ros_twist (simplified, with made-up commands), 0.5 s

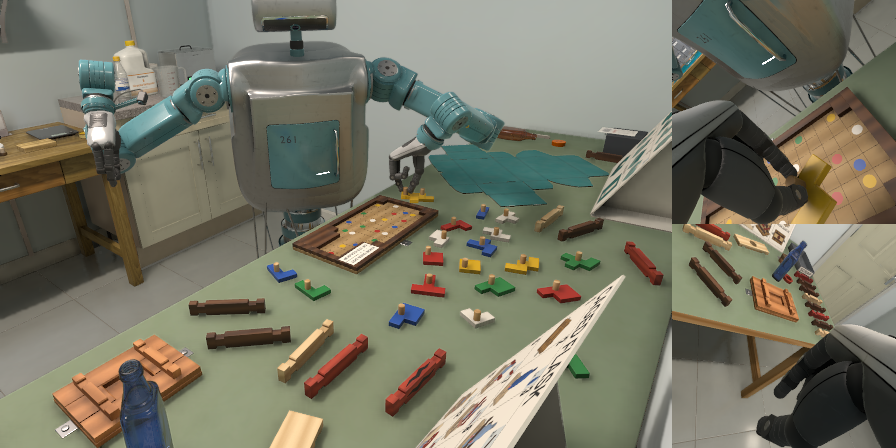R 380 -441 975, 0 0 -100, 100 0 0, 12, tips 15 28 125, 15 65 126, 7 43 74. L 374 219 882, 1 0 -100, 65 76 1, 2, tips 15 -34 124, 16 -57 125, 6 -44 68. Base. Camera 1410 -153 1310, -89 17 -43, 20 98 -3

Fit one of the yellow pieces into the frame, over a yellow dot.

right_twist: {linear: {x: 0.000, y: 0.000, z: 0.000}, angular: {x: 0.00, y: 0.00, z: 0.00}}
right_gripper: {position: 0.012}
right_thumb: {thumb_x: 0.000, thumb_y: 0.000, thumb_z: 0.000}
right_index: {index_x: 0.000, index_y: 0.000, index_z: 0.000}
right_middle: {middle_x: 0.000, middle_y: 0.000, middle_z: 0.000}
left_twist: {linear: {x: -0.059, y: 0.053, z: -0.074}, angular: {x: -0.01, y: 0.01, z: -0.85}}
left_gripper: {position: 0.000}
left_thumb: {thumb_x: 0.000, thumb_y: 0.000, thumb_z: 0.000}
left_index: {index_x: 0.000, index_y: 0.000, index_z: 0.000}
left_middle: {middle_x: 0.000, middle_y: 0.000, middle_z: 0.000}
cmd_vel: {linear: {x: 0.000, y: 0.000}, angular: {z: 0.000}}
